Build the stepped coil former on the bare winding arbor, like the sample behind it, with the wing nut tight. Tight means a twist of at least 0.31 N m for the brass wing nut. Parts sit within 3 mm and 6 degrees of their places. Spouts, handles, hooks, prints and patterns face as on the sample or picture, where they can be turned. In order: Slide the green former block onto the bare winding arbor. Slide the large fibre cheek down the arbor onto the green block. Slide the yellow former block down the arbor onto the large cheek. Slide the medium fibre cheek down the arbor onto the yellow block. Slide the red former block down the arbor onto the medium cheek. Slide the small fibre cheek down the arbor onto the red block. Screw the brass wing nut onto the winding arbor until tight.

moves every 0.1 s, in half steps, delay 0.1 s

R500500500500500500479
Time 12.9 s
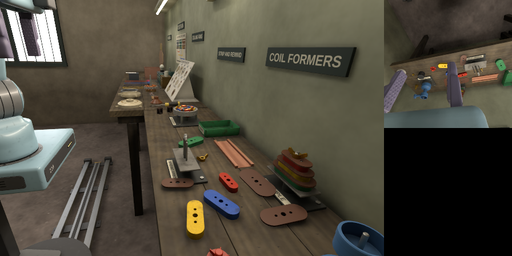C520 R431503343500600501476499597072e365434388

R508508511
R521522531500498500500
R538538553500494500500
R550552570500492500500
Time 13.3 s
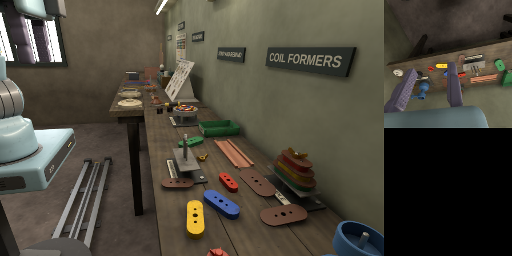C520 R435507349500600500474499597051e367434388

R556560581500490500500
R556560583500490500500
R556558583500490500500
R558560583500488500500
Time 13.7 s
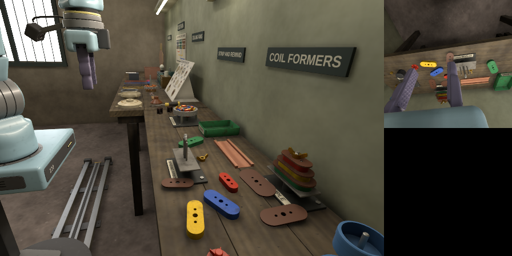C520 R448520367499600500467499594051e376436388

R558558581500488498500
R556560583502488498500
R556560583502488500500
R558560583500488500500
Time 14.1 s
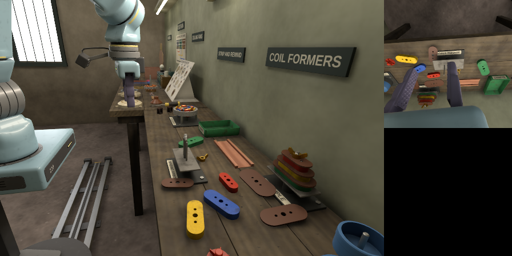C520 R460533385499600501458499591051e390439389

R558558583500486500500
R556560583500486498500
R556560581500488498500
R558560583500488500500
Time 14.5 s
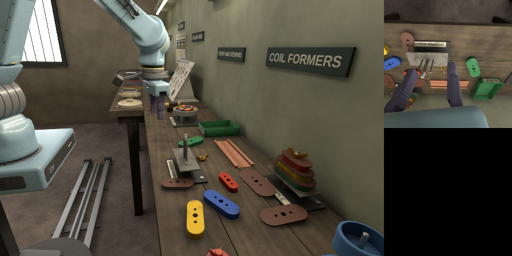C520 R470545400499600500450499587051e402445392

R558560583500488500500
R556560583500488500500
R556558583500488498500
R558558583502488498500
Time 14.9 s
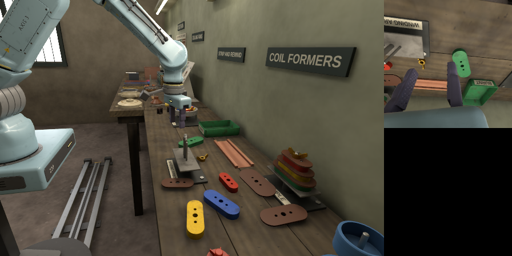C520 R482558419499600500443499582051e418455400

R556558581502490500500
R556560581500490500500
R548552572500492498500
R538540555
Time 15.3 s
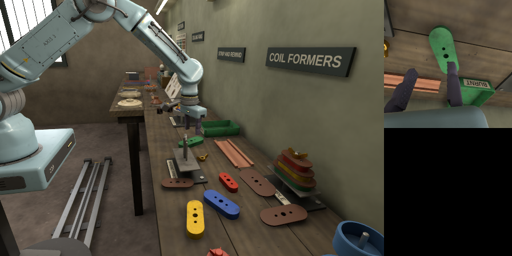C520 R494571436499600500436499577051e432470409

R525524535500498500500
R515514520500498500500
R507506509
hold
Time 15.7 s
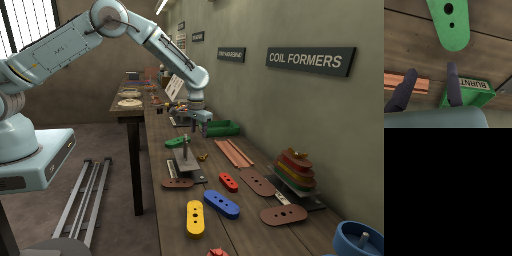C520 R499576444499600500435499576051e437479415

hold
R494500499
R474500502502498500500
R452500505
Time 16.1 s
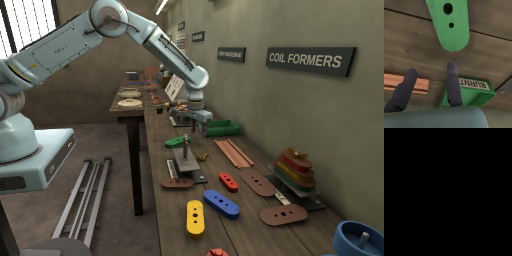C520 R497576444499600501435499576051e436477415

R442498504502498500500
R446500503502496500500
R462500503
R478500503
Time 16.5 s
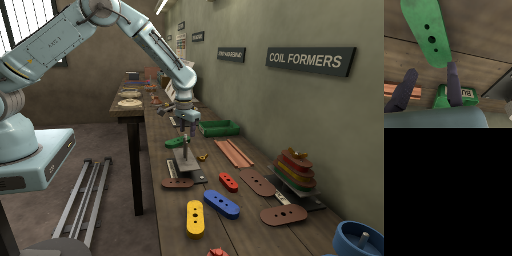C520 R487576444500600502433498574051e432471415

hold
hold
hold
R500526500498500500500
R500548500496498501500
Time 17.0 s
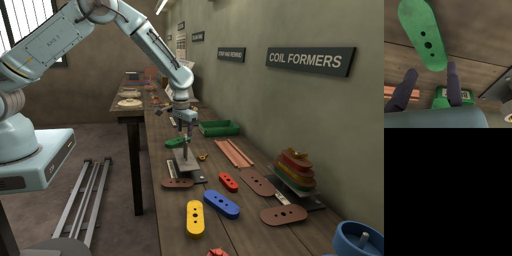C520 R485576445500600502433498574051e431471415

R500544500
R500522500500500500460
R500510498500502500460
R502504500500500500460
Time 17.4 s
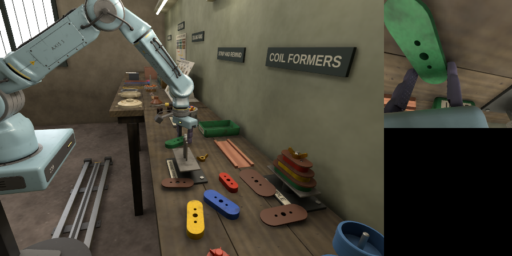C520 R485584444499600500433499574051e434474417

R500498500500500500460
R500498500500500500490
R500500500500500500490
R500498500500500500490
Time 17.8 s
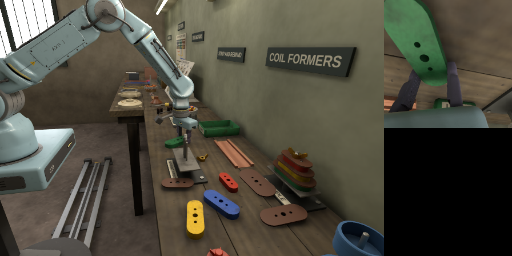C520 R485584444499600500433499574042e434475417

R499482496
R500462488500496500500
R499438466500480500500
R498424444500464500500
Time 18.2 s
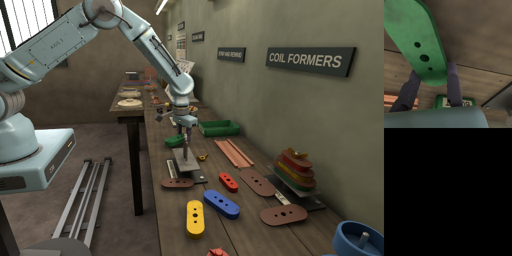C520 R485579443499600500431499572042e431470413

R500418429500454500500
R500420429500448500500
R500424429500444502500
R498428430500444502500
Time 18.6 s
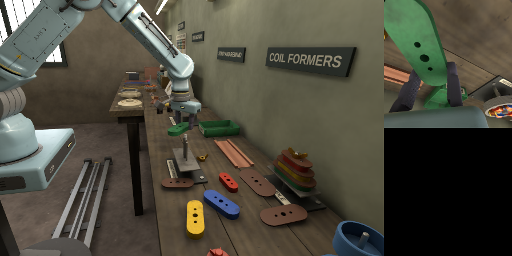C520 R485561428499600501410499543042e424460399

R500436423500442500500
R498448415500442500500
R499474407500446500500
R501498403500450500500
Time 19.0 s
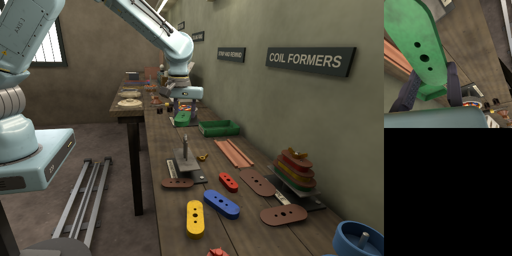C520 R485549411499600501400499502042e418455387

R501514419500462500500
R500518441500474500500
R499514466498484500500
R500508482
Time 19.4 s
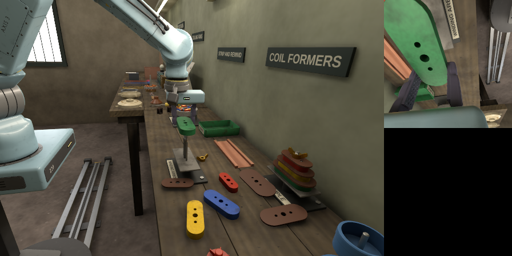C520 R485551395499600501403499476042e418457378

R501504492500498500500
hold
hold
hold
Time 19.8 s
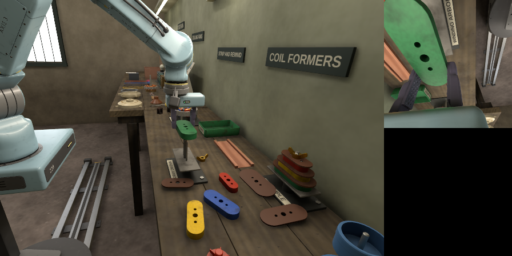C520 R485552393499600501403499474042e418457378

R500504502
R501510504500502500500
R500514502
R502516500
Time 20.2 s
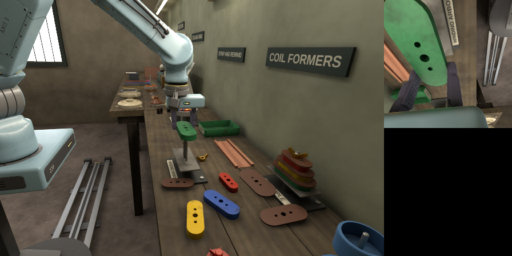C520 R485554394499600501403499475042e419458378

R502520500
R500528500
R500542500500500498500
R500554500
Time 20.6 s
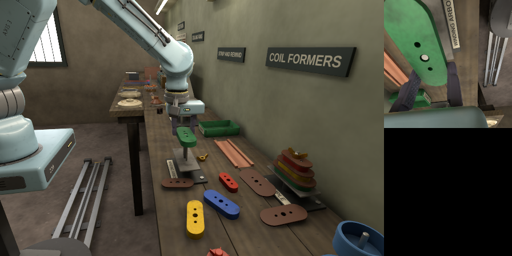C520 R486559394499600501403499475042e420459378

R500560500
R500556500
R500540500
R498522500
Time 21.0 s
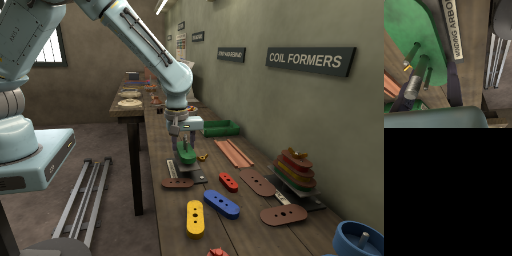C520 R486572394500600501403500475042e427465377

hold
R500502500
hold
hold
R500500500500500500510
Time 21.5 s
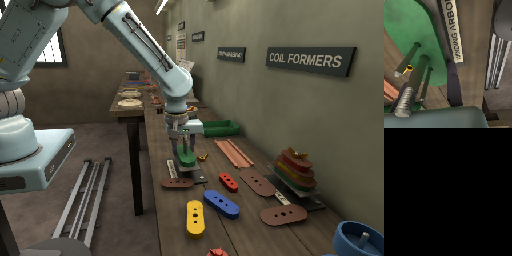C520 R485573394500600501403500475042e427466377

R500500500500500500509
hold
hold
hold
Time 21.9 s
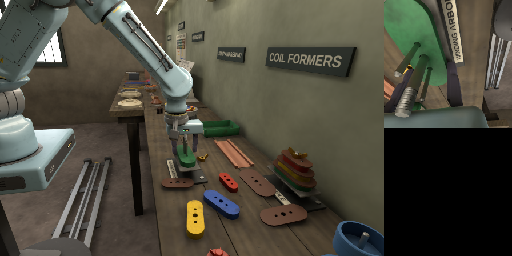C520 R485573394500600501403500475052e427466377

R498494500
R496484499
R498456498
R502428500
R514408496
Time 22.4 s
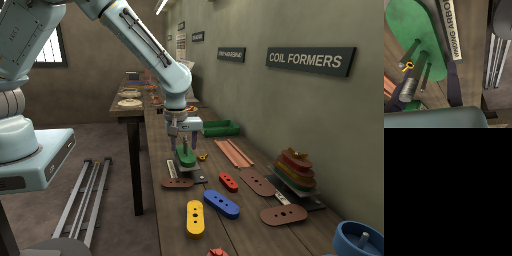C520 R485566394500600501403500475052e423461377

R533408489500500500512
R564438479502498500500
R591478471502496498500
R605512467501494496500
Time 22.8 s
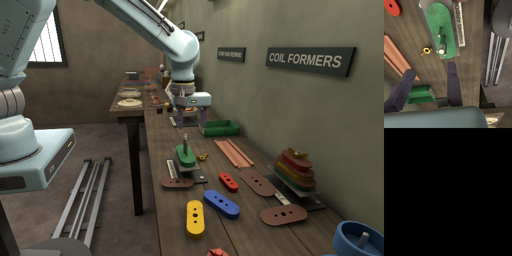C520 R495550391501600501403501474064e424463376

R603530468499494494500
R595550469499494494500
R589566472501492492500
R581578475501490492500
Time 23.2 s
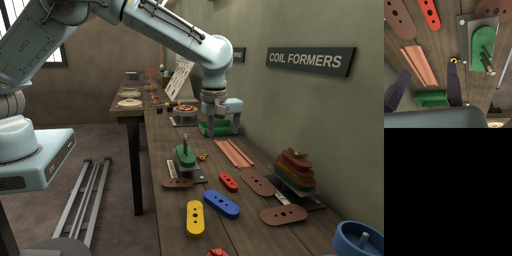C520 R516558384504600502405505470064e439481374

R572584478499492492500
R554574484499494494500
R539554489
R523532493
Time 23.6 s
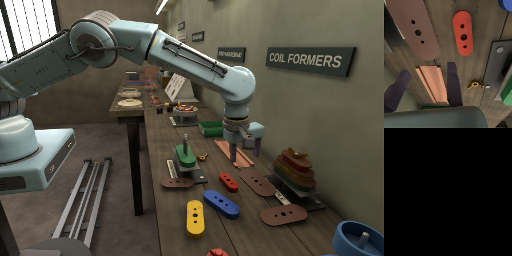C520 R529572380508600502406508466064e446496374

R514520496500498498500
hold
hold
hold
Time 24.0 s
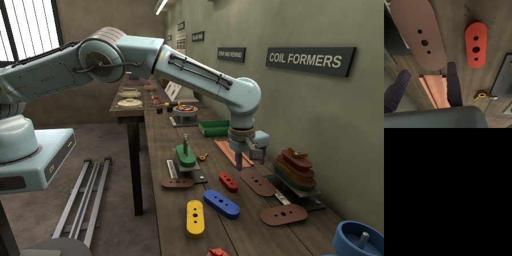C520 R532577379509600502407510464064e449502375

R500500500
R502504500
R504524501
R506544501500502500500
R506540501
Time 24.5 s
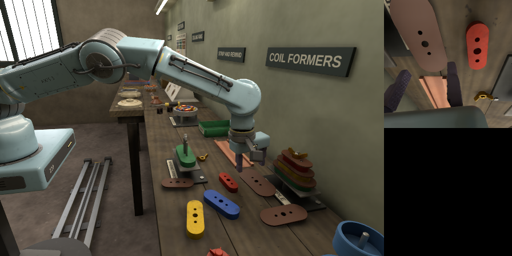C520 R533580379509600502407510465064e450505375

R504524501500500500460
R502508502500500498460
R500504500500500500460
R500500500500500500460
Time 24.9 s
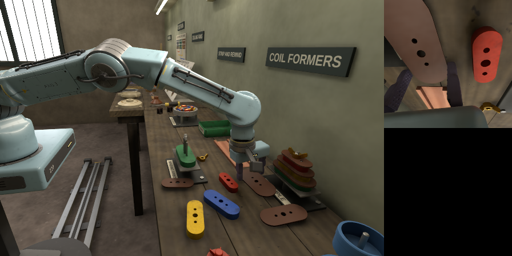C520 R533585379510599502407510465055e451508375

R500500500500500500490
R500500500500500500490
R500496500500500500490
R494480501
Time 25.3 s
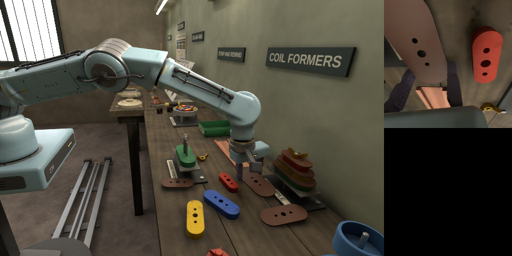C520 R533585379509600502407510465054e451507375

R482460504
R455436512501502504500
R430422522499504508500e454398490
R413416526499506510500
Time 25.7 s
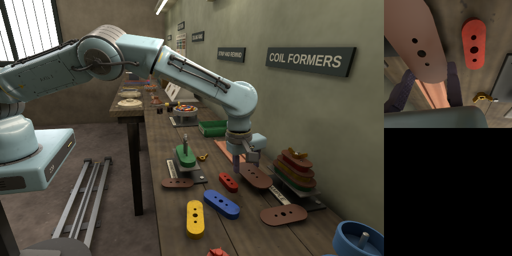C520 R529577380509600502407509466054e447498374

R407420527497506510500
R405422527498508512500
R405422529498508512500
R401434528498506512500
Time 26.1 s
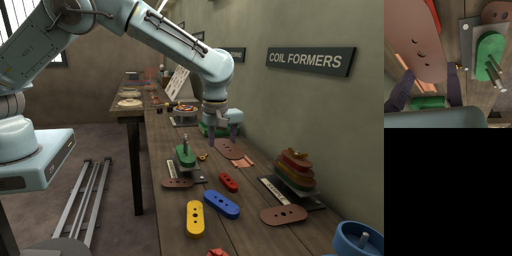C520 R510559386502600500405502470054e434475375

R397454528498506512500
R413484526
R436508519499504506500
R463518511
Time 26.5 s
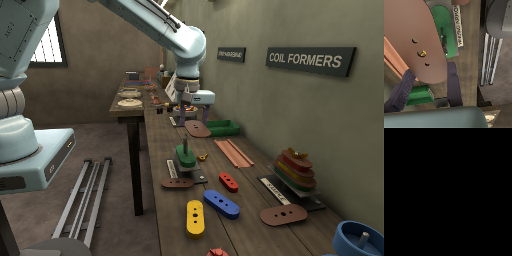C520 R488550392494600499404494474054e420459378

R481512507
hold
R498502500
hold
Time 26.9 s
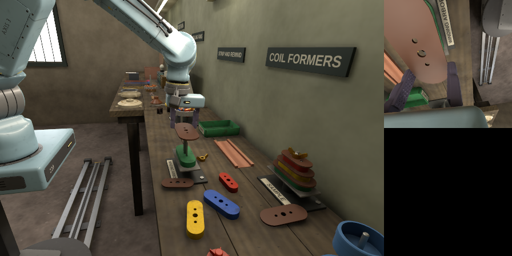C520 R484552393493600499403493475054e419458378

R500500500
R500500500
R500506502
R500512502
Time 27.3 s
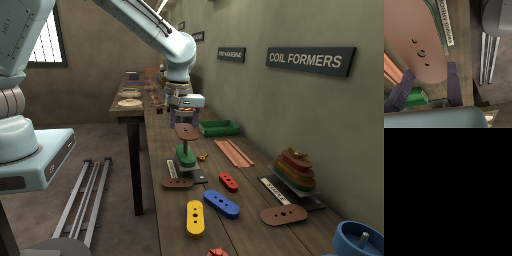C520 R484552394493600499403493475054e420458378

R500514502500502500500
R500514500
R500522500
R500534500
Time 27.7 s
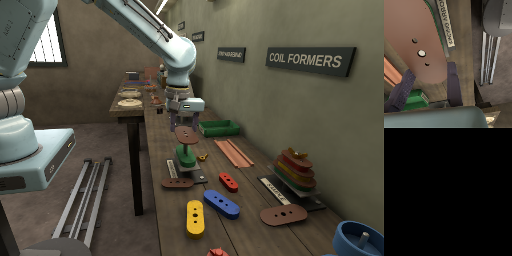C520 R484555394493600499403493476054e421459378

R500552500
R500564500
R500552500
R500528500
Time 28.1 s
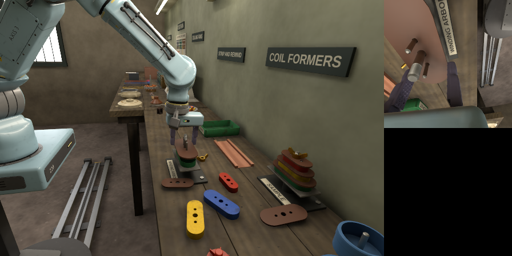C520 R484568394492600499403492476054e426465378

hold
R500502500
hold
hold
R500500500500500500510
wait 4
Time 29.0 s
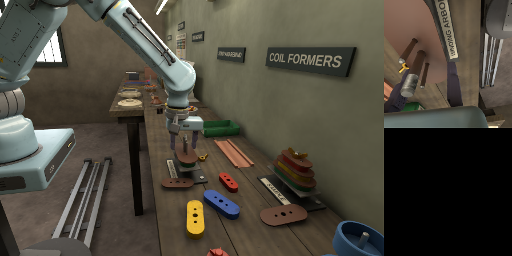C520 R484569394493600499403493476054e427465378

hold
hold
hold
R500498500
R498492500
